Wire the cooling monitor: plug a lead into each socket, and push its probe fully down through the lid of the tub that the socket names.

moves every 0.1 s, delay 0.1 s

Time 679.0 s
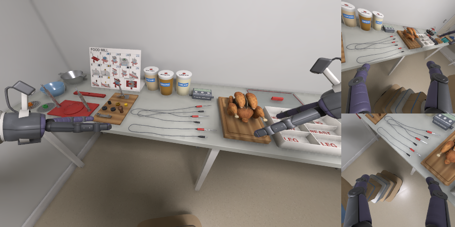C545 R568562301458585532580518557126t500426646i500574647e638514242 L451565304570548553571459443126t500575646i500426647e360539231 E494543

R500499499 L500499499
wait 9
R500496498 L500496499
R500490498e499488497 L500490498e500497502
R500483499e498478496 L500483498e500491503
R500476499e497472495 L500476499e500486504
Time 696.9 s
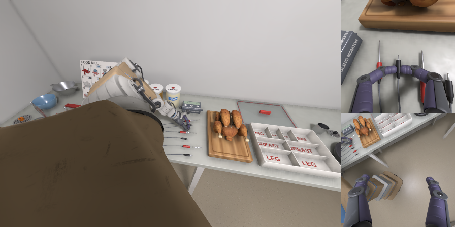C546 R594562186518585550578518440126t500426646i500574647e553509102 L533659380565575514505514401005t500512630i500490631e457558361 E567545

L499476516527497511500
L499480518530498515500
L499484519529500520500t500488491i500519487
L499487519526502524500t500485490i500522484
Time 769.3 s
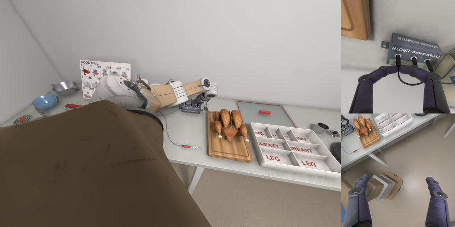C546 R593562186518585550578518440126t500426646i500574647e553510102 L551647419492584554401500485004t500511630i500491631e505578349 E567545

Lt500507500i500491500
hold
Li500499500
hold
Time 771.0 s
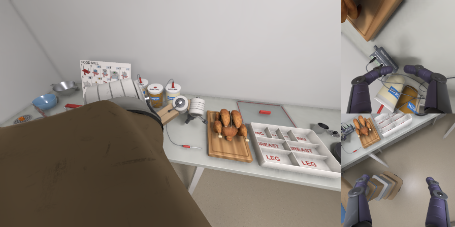C546 R594562186518585550578518440126t500426646i500574647e553509102 L535642380512582556439551439021t500519630i500481631e472608325 E567545

L482504469488487469500e477516438
L483504472486490470500e510518428
L484505475485493477500e521511455
L486507477484496483500e503501490
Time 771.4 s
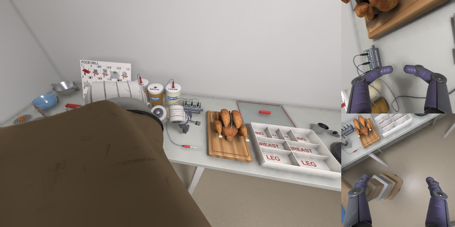C546 R594562186518585550578518440126t500426646i500574647e553509102 L529644367540579546477557421021t500519630i500481631e464615301 E567545

L487507481484498486500e478495506
L485509478480499486500e459489514
L483511472474501486500e449482520
L482514469471503488500e451478522
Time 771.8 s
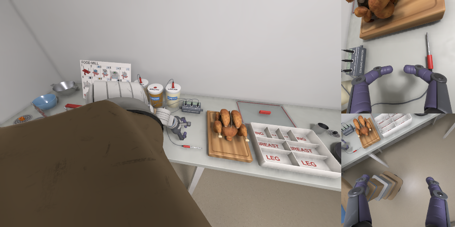C546 R594562186518585550578518440126t500426646i500574647e553509102 L523648354558578522491533406021t500519630i500481631e451611301 E567545

L484516470473504493500e463479521
L490518476478503497500e476483518
L496518484486503499500e487489514
L499514491493502500500e494494509
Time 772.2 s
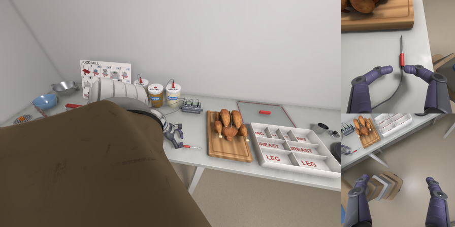C546 R594562186518585550578518440126t500426646i500574647e554509102 L519655343564577496489504401021t500519630i500481631e441605306 E567545

hold
hold
L500500500
L506504499500501500500e501499505
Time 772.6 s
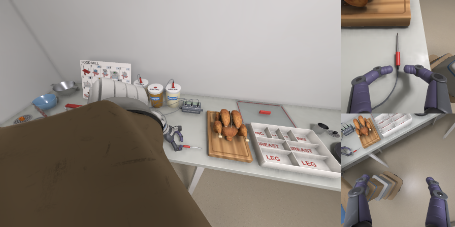C546 R594562186518585550578518440126t500426646i500574647e553509102 L519658342564577492488500401021t500519630i500481631e440604308 E567545

L511507499e501498509
L512510499500501500500e500497510
L508511499e500498508
L504508500e500499504
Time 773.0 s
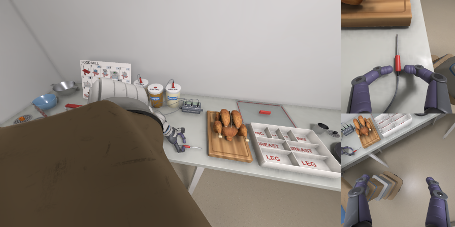C546 R594562186518585550578518440126t500426646i500574647e553509102 L523662341563577491486500401021t500519630i500481631e440603311 E567545

L501506499500500499500
hold
hold
hold
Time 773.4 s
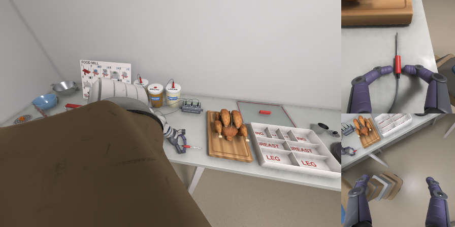C546 R594562186518585550578518440126t500426646i500574647e553509102 L524664341564576491486500401021t500519630i500481631e440603312 E567545

Lt500494500i500506500
hold
Li500506500
Lt500497500i500506500
Lt500497500i500506500
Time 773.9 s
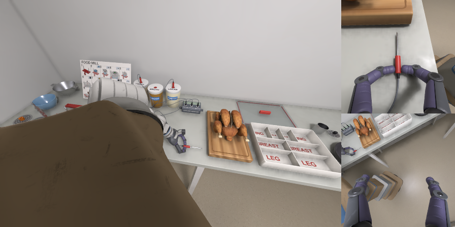C546 R594562186518585550578518440126t500426646i500574647e553509102 L524664341564576491486500401010t500514630i500487631e440603312 E567545

Lt500498498i500506496
Lt500490492i500518487
Lt500483486i500527476
L500494501t500481485i500529474
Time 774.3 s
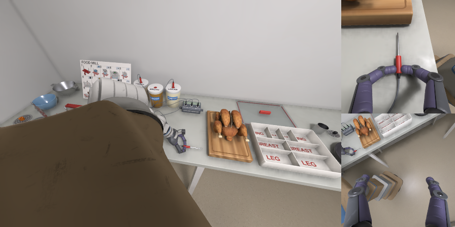C546 R594562186518585550578518440126t500426646i500574647e553509102 L524664341564576491486500401007t500513630i500489631e440603312 E567545

L499484502501501500500t500480486i500530476
L496473505504505499500t500484489i500526481
L493464511509509498500t500487492i500522486e484482518
L490458517514512497500t500489493i500519488e479473523
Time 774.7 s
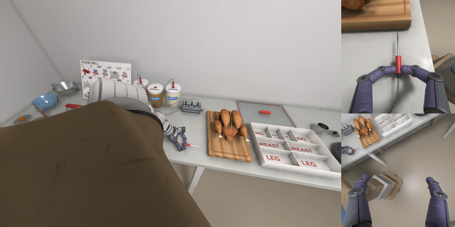C546 R594562186518585550578518440126t500426646i500574647e553509102 L523658342564576491483503401006t500513630i500489631e438601314 E567545

L487455523518515496500t500487491i500521485
L485457528521515496500t500485489i500524481
L483460531523515497500t500483488i500527479
L482463533525514498500t500481486i500529476
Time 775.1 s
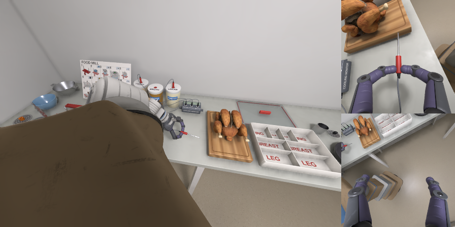C546 R594562186518585550578518440126t500426646i500574647e554509102 L517638354566575499463532413006t500513630i500490631e428587323 E567545

L481466534526512499500t500479484i500531472
L480468535528510501500
L481471534529507504500
L481472535529505507500e495497496
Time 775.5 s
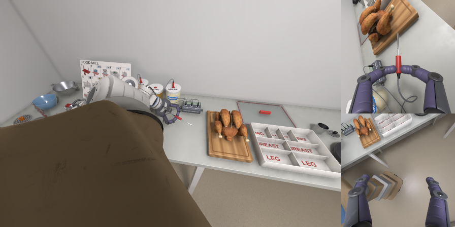C546 R594562186518585550578518440126t500426646i500574647e554509102 L510626367567573513451558435006t500513630i500489631e424582323 E567545

L481473535528504509500
L481475535527502512500
L481477535526500515500
L482477536524498517500
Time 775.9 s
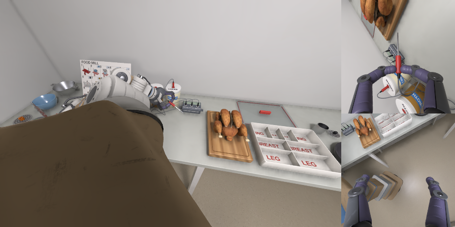C546 R594562186518585550578518440126t500426646i500574647e554509102 L502614383559570540438571467006t500513630i500489631e422580323 E567545

L482478537522497520500
L481479539519495523500
L481481539516494524500
L480482540513493526500
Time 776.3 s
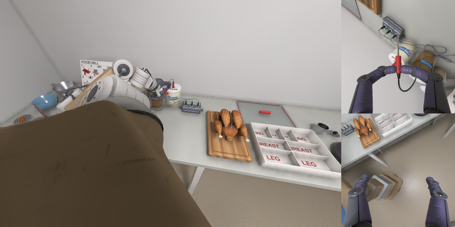C546 R594562186518585550578518440126t500426646i500574647e554509102 L492604402534568566417554487006t500513630i500489631e424570334 E567545

L479482542510491527500
L479484544507490526500
L478486546504490525500
L479491542502491521500
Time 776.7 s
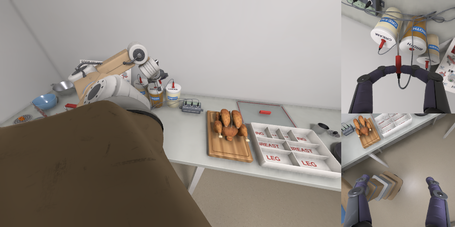C546 R594562186518585550578518440126t500426646i500574647e554509102 L484598418504565576405526483006t500513630i500489631e432558347 E567545

L481497536500493516500e525488518
L484504526499495511500e519497510
L490508515500497506500e511501504
L495507506500498503500
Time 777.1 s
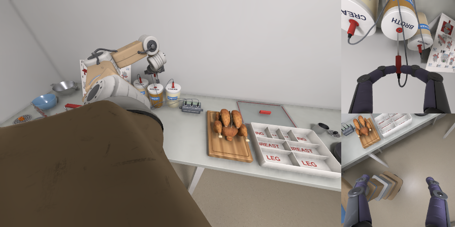C546 R594562186518585550578518440126t500426646i500574647e553509102 L476597434482563575403502474006t500513630i500489631e442552355 E567545

L497503501t500481485i500530474
Lt500484488i500526479
Lt500487491i500522484
Lt500490494i500517489
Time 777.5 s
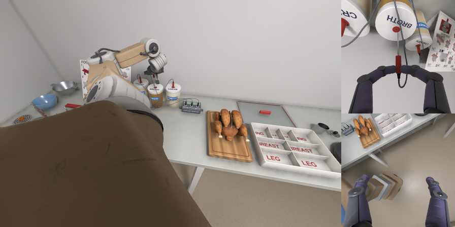C546 R594562186518585550578518440126t500426646i500574647e553509102 L474599436479563575404499473006t500513630i500490631e443552356 E567545

hold
L500498498
L500498497
hold
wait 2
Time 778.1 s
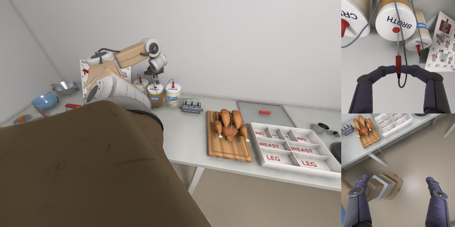C546 R594562186518585550578518440126t500426646i500574647e553509102 L474599435479563575404499473006t500513630i500490631e443552356 E567545

L500499499500500499500
L500500501
L500501502500500499500e499504500
L500502502500500499500e501506499
L499502501e499506499
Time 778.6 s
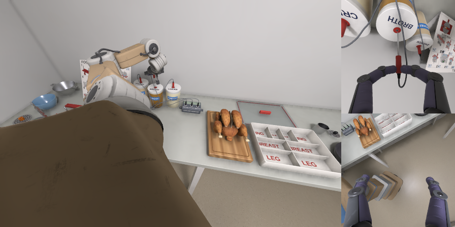C546 R594562186518585550578518440126t500426646i500574647e553509102 L475600436479563574404500473006t500513630i500490631e443553356 E567545

L499502499
L499502498
L500503499
L500504499
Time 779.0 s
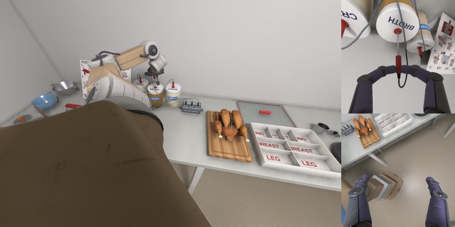C546 R594562186518585550578518440126t500426646i500574647e553509102 L475602437479564574404501473006t500513630i500490631e443555355 E567545

L500504498
L499504498
L499503498500500499500
L499502499
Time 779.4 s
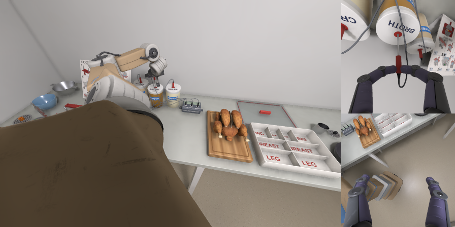C546 R594562186518585550578518440126t500426646i500574647e553509102 L475605437479564574404501473006t500513630i500490631e442555355 E567545

hold
L500499498
hold
hold
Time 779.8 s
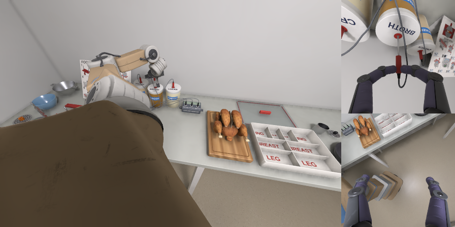C546 R594562186518585550578518440126t500426646i500574647e553509102 L475606437480564574404501473006t500513630i500490631e442555355 E567545

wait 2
L499499499
L499501499
L500502499
L500503498
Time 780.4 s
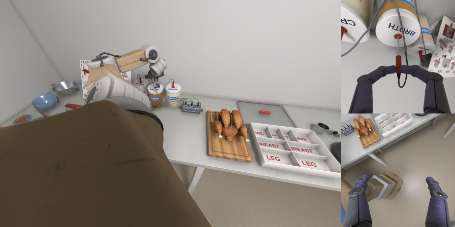C546 R594562186518585550578518440126t500426646i500574647e553509102 L475606437480564574404502473006t500513630i500490631e442555355 E567545

L499502498
L499502498
L499502499
L499502499
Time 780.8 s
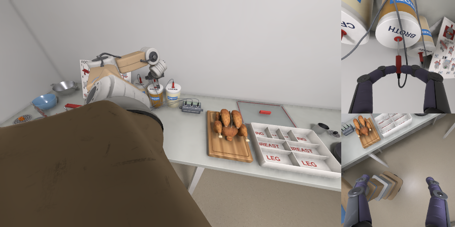C546 R594562186518585550578518440126t500426646i500574647e553509102 L475608437480564574404502473006t500513630i500490631e442556355 E567545

L500502499
L500503498
L499503498
Lt500488492i500520486
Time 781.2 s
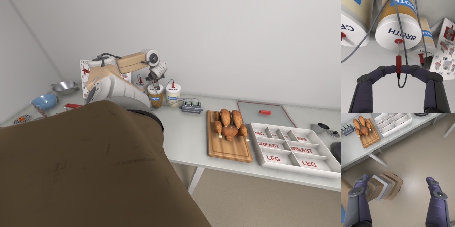C546 R594562186518585550578518440126t500426646i500574647e553509102 L475610437480564574404502473006t500513630i500490631e442556355 E567545

L499502499t500486490i500523483
Lt500484488i500525480
L499502499t500482487i500528477
Lt500480485i500530474
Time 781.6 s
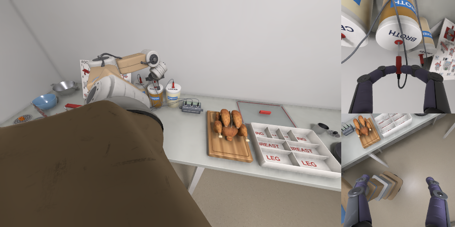C546 R594562186518585550578518440126t500426646i500574647e554509102 L475610437480564575404502473006t500513630i500490631e443556355 E567545

L499502498t500479484i500531472
hold
hold
L498501500t500481486i500529476
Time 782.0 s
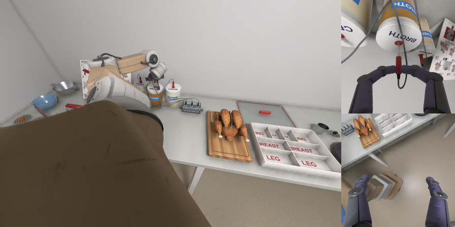C546 R594562186518585550578518440126t500426646i500574647e554509102 L475610437480564575404502473006t500513630i500490631e442556355 E567545

L496500502t500491495i500515491
L496500501500500500500t500501500i500500501e498507497
L498498500t500503500i500498500e498506498
L499496499t500505500i500495500e498503499
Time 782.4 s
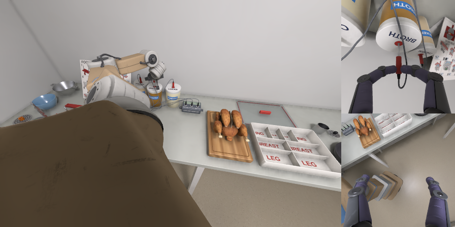C546 R594562186518585550578518440126t500426646i500574647e554509102 L474611438480564574404501473006t500513630i500490632e442557354 E567545

L499493499t500512500i500486499e500502499
Lt500519502i500478501
L499497499t500515502i500482501
hold
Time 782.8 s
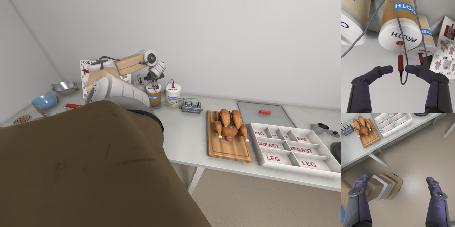C546 R594562186518585550578518440126t500426646i500574647e553509102 L473610438480564574404501473030t500525631i500478631e442558354 E567545

L499498499t500502500
Lt500500499
L499497499499500500500
L498495500496500499500
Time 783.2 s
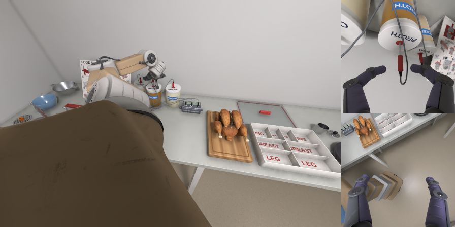C546 R594562186518585550578518440126t500426646i500574647e553509102 L473610439480564574404501473049t500534632i500467632e442558354 E567545

L496493502491500498500
L495491504485501497500
L495491503482501496500
L496492501483501496500
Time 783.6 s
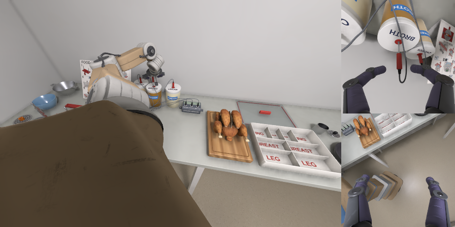C546 R594562186518585550578518440126t500426646i500574647e554509102 L472608440482573566404500473049t500533631i500467632e445555357 E567545

L498494500489500497500
hold
L499497498499500500500
hold
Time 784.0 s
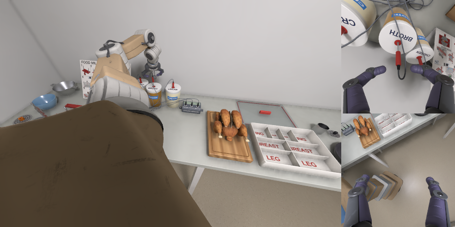C546 R594562186518585550578518440126t500426646i500574647e553509101 L471607440486584553404500474049t500533631i500467632e451547360 E567545

hold
Lt500494499i500506499
Lt500488499i500512499
hold
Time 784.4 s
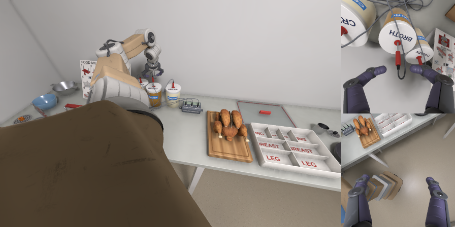C546 R594562186518585550578518440126t500426646i500574647e553509102 L471606440486584552403500474039t500528631i500472632e451547360 E567545

Li500508499
Lt500497499i500506499
Li500505499
Lt500499500
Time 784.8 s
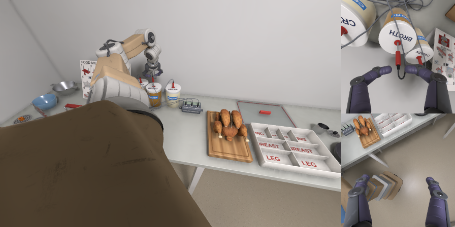C546 R594562186518585550578518440126t500426646i500574647e553509102 L471606440486584552403500474023t500521630i500481631e451547360 E567545

Lt500498500i500502500
Lt500501500i500502499
Lt500496497i500508496
Lt500499499i500503499
Lt500495498i500507497
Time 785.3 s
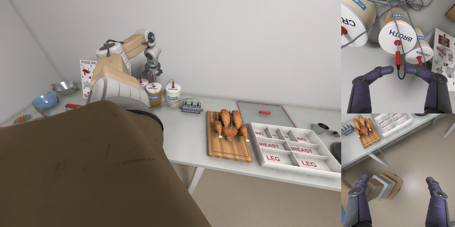C546 R594562186518585550578518440126t500426646i500574647e553509102 L471606440486584552403500474018t500520629i500485629e451547360 E567545

Lt500500502i500496503
Lt500500502i500495502
hold
Lt500495501i500504501
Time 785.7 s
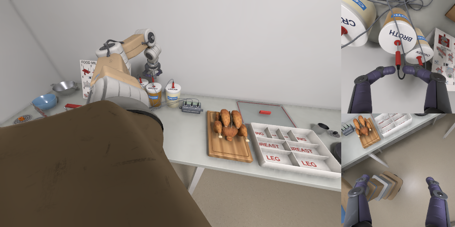C546 R594562186518585550578518440126t500426646i500574647e553509102 L471606440486584552403500474016t500517630i500485630e451547360 E567545

Lt500494500i500504500
Li500505500
Lt500496500i500505500
Lt500497500i500505500
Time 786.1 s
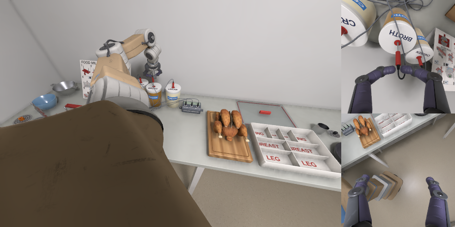C546 R594562186518585550578518440126t500426646i500574647e553509102 L471606440486584552403500474007t500512630i500488630e451547360 E567545

Lt500497500i500505500
L499499499t500496500i500505500
L499501499t500497498i500506497
L499502498t500489492i500517488
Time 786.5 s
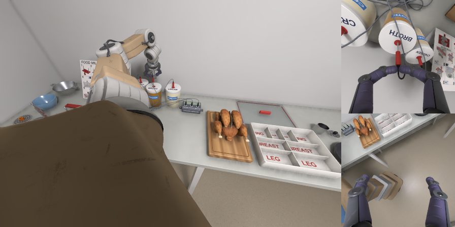C546 R594562186518585550578518440126t500426646i500574647e553509102 L471606440486584553403500474001t500509631i500492632e451547360 E567545

L499503499t500482485i500527477
Lt500478482i500531471
L499501499
L499502498i500532471
